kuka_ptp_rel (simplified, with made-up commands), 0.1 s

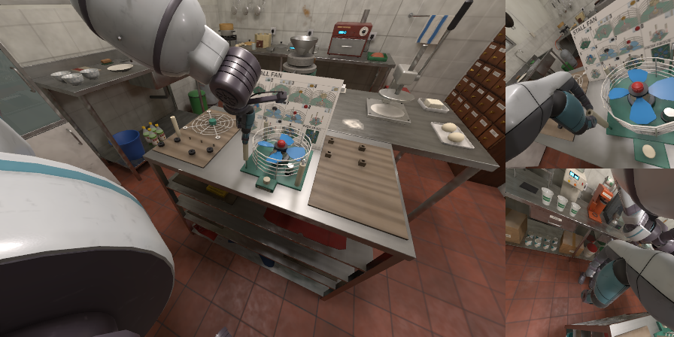R joints 166 53 -135 89 -46 116 33, 620 -439 284, 0 0 -100, -100 9 0, 36, tips 21 30 153, 30 86 155, 6 86 155. L joints 21 127 2 140 66 -70 118, 542 421 167, 1 4 -100, -64 -77 -4, 3, tips 22 -42 152, 24 -76 154, 9 -56 78. Torso joints 363. Base. Head 45 45. Camera 216 58 495, 50 50 -70, 71 -71 0

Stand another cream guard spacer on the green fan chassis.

R: GRIP(35.6)
L: PTP_REL {A1 -1.55, A2 -0.31, A3 0.15, A4 0.10, A5 -1.47, A6 -0.09, A7 1.19}
L: GRIP(0.0)
